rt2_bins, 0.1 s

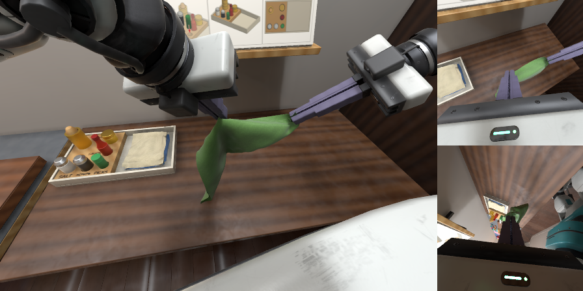R 350 -278 1086, 31 67 -67, -95 16 -27, 2. L 390 -112 1108, 39 -49 -78, -51 -82 26, 2. Base. Head -19 49. Camera 144 -25 1304, 62 -21 -75, -32 -95 0

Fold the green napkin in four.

0 128 128 133 129 127 128 255 127 129 133 127 128 127 253 128 128 128 128 128
